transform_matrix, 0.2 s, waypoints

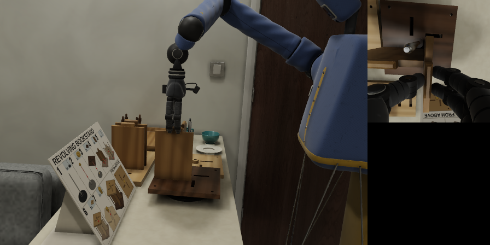R 672 209 267, 0 5 -100, -4 100 5, 8, tips 0 -17 177, 15 13 179, -15 14 178. Base. Camera 460 1403 581, 14 -96 -24, -99 -16 4
matrix: -0.999 -0.045 -0.005 0.672 -0.045 0.998 0.053 0.209 0.002 0.053 -0.999 0.267; gripper: 0.008; thumb: 0.000 -0.017 0.177; index: 0.015 0.013 0.179; middle: -0.015 0.014 0.178
base: 0.000 0.000 0.000

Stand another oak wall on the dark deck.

matrix: -0.999 -0.045 -0.005 0.672 -0.045 0.998 0.053 0.209 0.003 0.053 -0.999 0.267; gripper: 0.012; thumb: 0.000 -0.019 0.176; index: 0.015 0.017 0.178; middle: -0.015 0.017 0.178
